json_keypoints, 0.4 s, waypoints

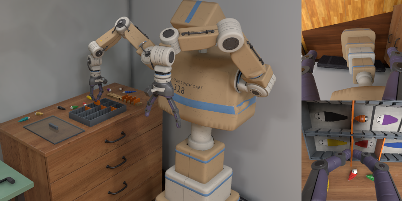R 62 -684 64, 3 1 -100, 100 2 3, 0, tips 0 -7 145, 0 6 146. L 401 81 294, 0 0 -100, 0 -100 0, 126, tips 0 75 146, 0 -74 147. Base. Camera 1336 832 856, -70 -60 -38, -65 76 0
{"right": {"points": [58.8, -684.5, 184.0, 51.8, -684.0, 63.8, 71.8, -683.6, 64.3], "thumb": [0.0, -7.3, 145.3], "index": [0.0, 6.4, 146.0]}, "left": {"points": [401.5, 80.9, 414.2, 401.2, 8.1, 294.1, 401.2, 154.2, 294.4], "thumb": [0.0, 74.6, 146.0], "index": [0.0, -74.0, 146.6]}, "base": [0.0, 0.0, 0.000]}

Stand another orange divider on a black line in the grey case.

{"right": {"points": [58.6, -684.4, 175.4, 51.6, -684.1, 55.2, 71.6, -683.7, 55.7], "thumb": [0.0, 7.6, 137.8], "index": [0.0, -15.8, 133.8]}, "left": {"points": [401.4, 81.0, 414.2, 401.2, 8.1, 294.1, 401.2, 154.2, 294.3]}}
